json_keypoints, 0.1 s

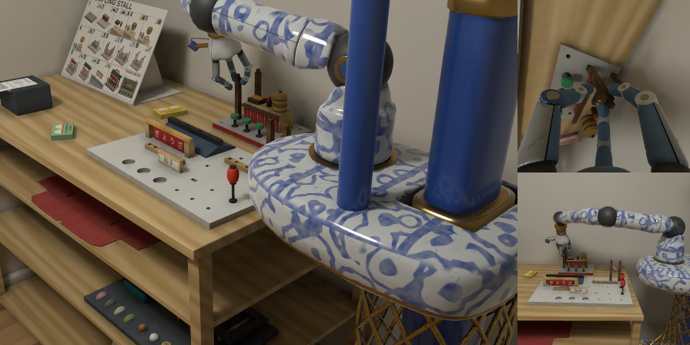R 653 -254 132, 2 -40 -92, -9 -91 39, 26, tips 0 -25 147, 17 7 148, -16 10 147. Base. Camera -579 870 647, 64 -63 -43, -70 -72 1
{"arm": {"points": [650.7, -206.9, 241.9, 654.7, -233.6, 122.8, 650.6, -275.4, 140.8], "thumb": [0.0, -25.4, 146.6], "index": [16.7, 7.4, 147.6], "middle": [-16.0, 9.8, 147.3]}, "base": [0.0, 0.0, 0.000]}

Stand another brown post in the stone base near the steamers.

{"arm": {"points": [647.4, -204.8, 265.6, 651.3, -230.4, 146.0, 647.1, -274.4, 165.0], "thumb": [0.0, -21.4, 146.6], "index": [20.2, 10.9, 146.7], "middle": [-19.2, 11.3, 146.4]}}
